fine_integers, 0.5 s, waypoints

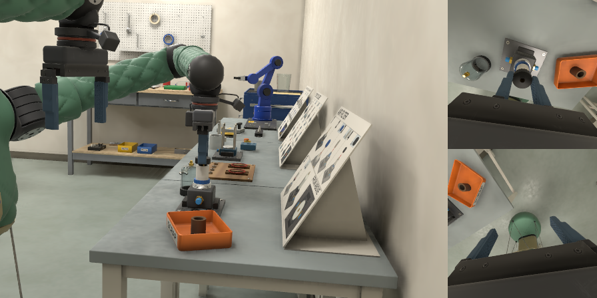R 540 -145 1061, 0 0 -100, -10 -100 0, 110. L 623 252 934, 0 0 -100, 29 -96 0, 37. Camera 1039 -846 1166, -31 94 -17, 95 32 5
54047,-14459,106075,31374,-1569,42,11000,62294,25194,93436,31056,4569,35,3677

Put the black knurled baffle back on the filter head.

54074,-14452,106068,31375,-1569,32,11000,62336,25203,93275,29023,-11949,-17,2685
